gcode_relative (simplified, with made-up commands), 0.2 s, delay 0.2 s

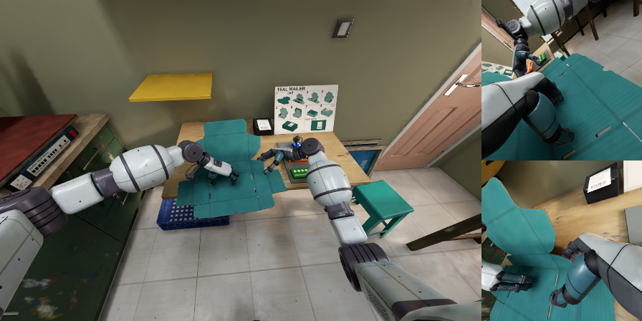R 702 -160 862, -36 79 -50, 91 19 -36, 80, tips 21 8 153, 29 109 154, 6 108 155. L 647 46 823, 8 -1 -100, 0 100 -1, 75, tips 22 -10 153, 30 -105 155, 6 -106 154. Base. Head -4 47. Camera 166 -6 1489, 68 -5 -73, -7 -100 0

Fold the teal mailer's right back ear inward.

T1 G91 G1 X-20.0 Y17.8 Z5.3 A-0.6 B0.7 C-2.1 S79.9
T2 G91 G1 X0.0 Y0.0 Z0.0 A0.0 B0.0 C0.0 S75.4
T2 M100 (index) 0.5 -1.6 -0.5
